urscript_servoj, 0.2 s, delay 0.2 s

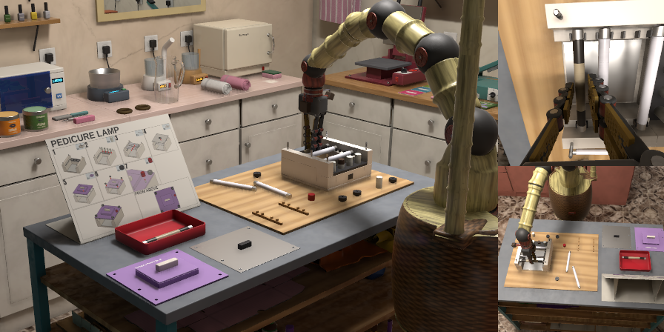R joints 23 40 22 60 0 57 -105, 713 -284 102, 1 0 -100, -99 13 -1, 23. Torso joints 264. Base. Camera -692 1731 844, 61 -73 -31, -77 -64 0
servoj([0.3958, 0.7006, 0.3873, 1.0558, 0.0032, 0.9863, -1.8397])
rq_move(211)
set_torso([0.264])
set_base([0.000, 0.000, 0.0000])

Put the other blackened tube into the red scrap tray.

servoj([0.3960, 0.6993, 0.3878, 1.0571, 0.0032, 0.9855, -1.8400])
rq_move(255)
